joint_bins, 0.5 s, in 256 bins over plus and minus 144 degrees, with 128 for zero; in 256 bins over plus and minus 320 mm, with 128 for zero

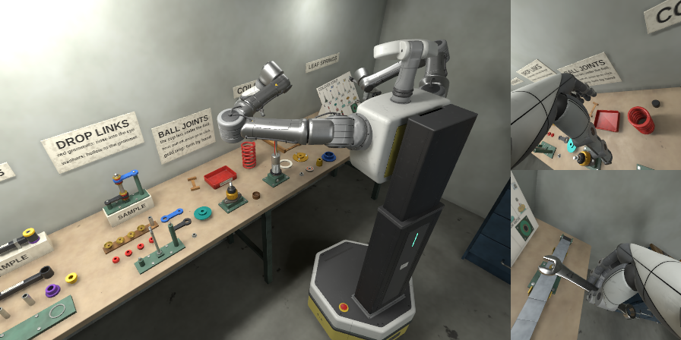R joints 90 76 -105 120 72 -96 155, 575 -435 223, 3 -3 -100, -2 -100 3, 12, tips 16 34 134, 26 62 135, 8 62 134, -11 46 60. L joints 65 72 -46 129 63 -116 108, 589 342 369, 0 0 -100, -67 -74 0, 104, tips 9 10 133, 25 -112 135, 6 -113 135, -11 -113 131. Torso joints 707. Base. Camera -597 883 987, 73 -34 -60, -45 -89 -5

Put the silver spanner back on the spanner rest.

128 128 128 128 128 128 128 1 128 128 128 128 128 128 128 128 128 128 128 128 128 128 128 128 128 128 128 255 128 128 128 128 128 128 128 128 128 128 128 128 128 130 146 130
